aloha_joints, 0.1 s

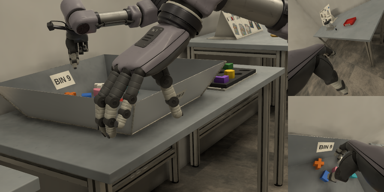R joints -6 31 96 -5 -100 105, 338 -556 879, -1 -1 -100, -25 -97 1, 60, tips 15 9 124, 24 84 126, 5 84 125, -11 40 66, -27 38 59. L joints 1 27 112 22 -75 10, 487 386 956, 0 0 -100, -100 0 0, 96, tips 15 12 123, 26 -105 124, 5 -106 125, -16 -106 122, -40 -102 103. Torso joints 541. Base. Camera 720 934 1149, -39 -89 -26, -91 41 -6
[0.024, 0.471, 1.957, 0.392, -1.301, 0.179, 1.00, 0.015, 0.012, 0.123, 0.026, -0.105, 0.124, 0.005, -0.106, 0.125, -0.016, -0.106, 0.122, -0.040, -0.102, 0.103, -0.108, 0.542, 1.678, -0.090, -1.747, 1.828, 0.62, 0.015, 0.009, 0.124, 0.024, 0.084, 0.126, 0.005, 0.084, 0.125, -0.011, 0.040, 0.066, -0.027, 0.038, 0.059, 0.541, 0.000, 0.000, 0.000]

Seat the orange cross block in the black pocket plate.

[0.025, 0.472, 1.957, 0.393, -1.301, 0.179, 1.00, 0.015, 0.012, 0.123, 0.026, -0.105, 0.124, 0.005, -0.106, 0.125, -0.016, -0.106, 0.122, -0.040, -0.102, 0.103, 0.034, 0.490, 1.427, -0.101, -1.754, 1.978, 0.63, 0.015, 0.009, 0.124, 0.024, 0.084, 0.126, 0.005, 0.085, 0.125, -0.011, 0.040, 0.066, -0.027, 0.038, 0.060, 0.541, 0.000, 0.000, 0.000]
